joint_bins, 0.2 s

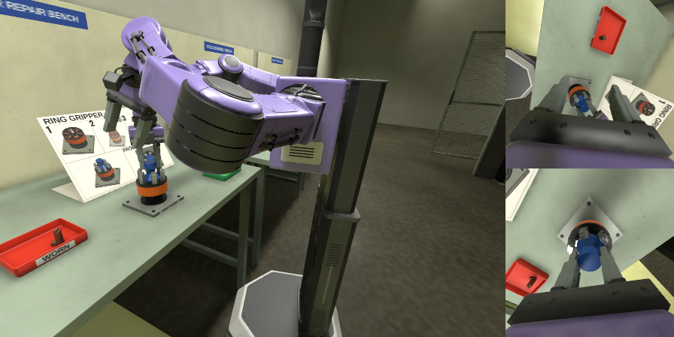R joints 111 -16 56 56 106 86 87, 514 125 143, 0 0 -100, -79 -61 0, 37. L joints 98 75 104 125 48 115 95, 466 287 283, 38 4 -93, 92 -12 37, 70. Torso joints 737. Base. Camera 93 775 432, 12 -92 -38, -99 -15 6

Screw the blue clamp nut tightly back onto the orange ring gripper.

130 127 125 128 132 127 211 73 128 129 128 128 128 128 128 190 128 128 128 128
